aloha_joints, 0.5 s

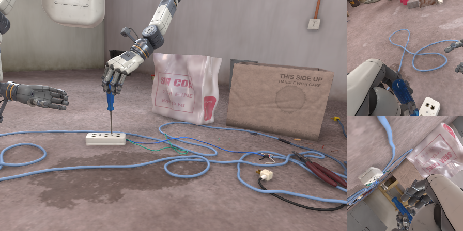R joints 26 19 -79 30 -4 66 -73, 391 -25 122, 74 67 3, -64 72 -28, 50, tips 15 14 124, 21 79 125, 4 79 125, -12 80 122, -27 82 109. L joints 70 49 -118 76 -18 23 110, 433 152 191, -19 -30 -93, -73 68 -7, 11, tips 15 -34 123, 21 -59 126, 3 -60 124, -13 -52 122, -28 -55 109. Torso joints 16. Camera 1246 157 329, -93 25 -26, 24 97 7
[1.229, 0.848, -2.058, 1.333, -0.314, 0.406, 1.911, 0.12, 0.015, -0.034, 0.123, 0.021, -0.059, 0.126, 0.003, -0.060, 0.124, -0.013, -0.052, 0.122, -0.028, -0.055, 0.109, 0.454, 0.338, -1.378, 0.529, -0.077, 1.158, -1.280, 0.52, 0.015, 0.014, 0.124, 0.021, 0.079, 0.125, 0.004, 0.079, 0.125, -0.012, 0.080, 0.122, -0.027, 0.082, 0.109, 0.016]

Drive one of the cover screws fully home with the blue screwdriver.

[1.207, 0.671, -1.991, 0.971, -0.411, 0.923, 1.706, 0.01, 0.015, -0.062, 0.111, 0.020, -0.042, 0.120, 0.005, -0.044, 0.116, -0.013, -0.052, 0.122, -0.028, -0.056, 0.109, 0.453, 0.342, -1.378, 0.536, -0.076, 1.155, -1.280, 0.52, 0.015, 0.014, 0.125, 0.021, 0.079, 0.125, 0.004, 0.080, 0.125, -0.012, 0.080, 0.122, -0.027, 0.082, 0.109, 0.015]
